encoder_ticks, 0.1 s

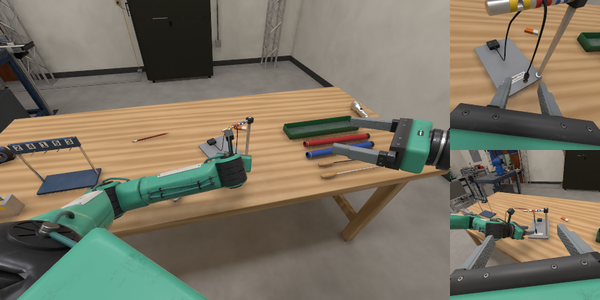R joints 44 23 -22 117 -95 71 -17, 549 -30 358, 20 94 -26, 98 -20 0, 110. L joints 33 40 -48 122 -2 -95 -109, 606 259 110, 76 32 -56, 38 -93 -1, 46. Torso joints 622. Camera 128 40 619, 65 35 -67, 47 -88 0
2554,2311,1803,3382,964,2858,1849,110,2427,2501,1497,3440,2026,971,805,46,622

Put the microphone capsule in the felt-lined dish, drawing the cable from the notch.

2554,2311,1803,3382,964,2858,1849,110,2431,2498,1497,3394,2027,1012,805,46,622
